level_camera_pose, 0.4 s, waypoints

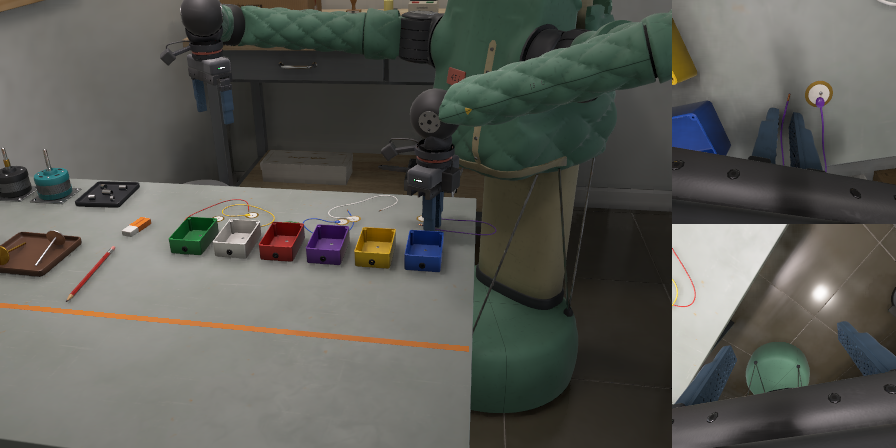R -284 424 1382, 0 100 0, -62 0 78, 110. L 158 557 1072, 0 100 0, 59 0 81, 13. Camera 569, -2 46 89, 100 4 0
R429606596500600500438500578110 L539639518500600500559500581013

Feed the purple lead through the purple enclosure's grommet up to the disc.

L539639518500600500558500581000
